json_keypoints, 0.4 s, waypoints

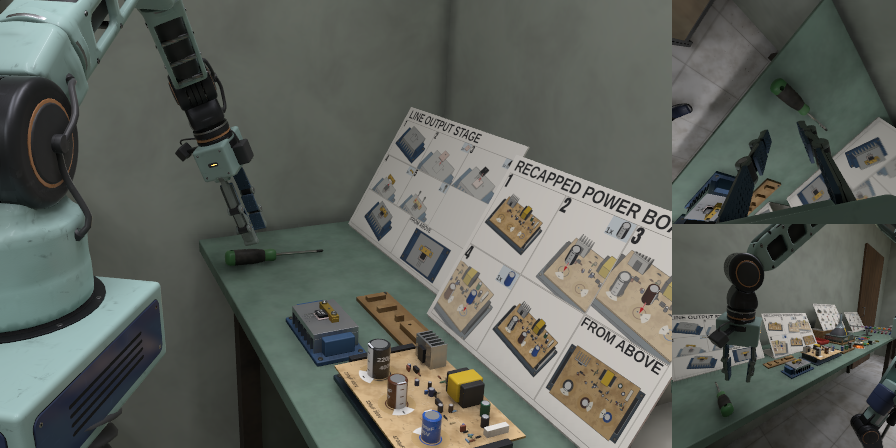R 687 -6 95, 18 -29 -94, 98 3 18, 48. Base. Camera -444 -375 522, 93 17 -34, 19 -98 1
{"arm": {"points": [665.3, 28.5, 207.8, 653.3, -7.2, 88.9, 720.1, -5.4, 101.1]}, "base": [0.0, 0.0, 0.000]}

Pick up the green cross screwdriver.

{"arm": {"points": [693.5, 62.8, 183.8, 689.8, 6.3, 72.7, 749.4, 38.6, 75.0]}, "base": [0.0, -0.1, 0.000]}
